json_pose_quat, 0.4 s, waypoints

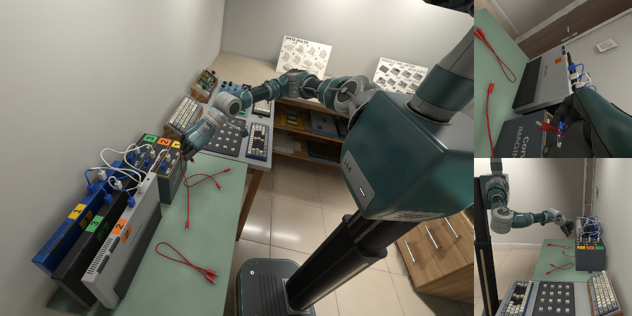R 502 -209 192, 44 1 -90, 39 90 20, 1, tips 18 34 106, 19 55 109, 7 45 63, -10 43 56, -22 42 51. Base. Camera 440 329 716, -14 -72 -68, -99 4 16
{"arm": {"position": [0.502, -0.209, 0.192], "rotation": [0.222, 0.215, 0.949, 0.054], "gripper": 0.001, "thumb": [0.018, 0.034, 0.106], "index": [0.019, 0.055, 0.109], "middle": [0.007, 0.045, 0.063], "ring": [-0.010, 0.043, 0.056], "little": [-0.022, 0.042, 0.051]}, "base": [0.000, 0.000, 0.000]}

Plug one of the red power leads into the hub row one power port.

{"arm": {"position": [0.533, -0.246, 0.222], "rotation": [0.378, 0.056, 0.923, 0.046], "gripper": 0.000, "thumb": [0.018, 0.040, 0.104], "index": [0.020, 0.049, 0.105], "ring": [-0.010, 0.044, 0.056], "little": [-0.021, 0.041, 0.051]}}
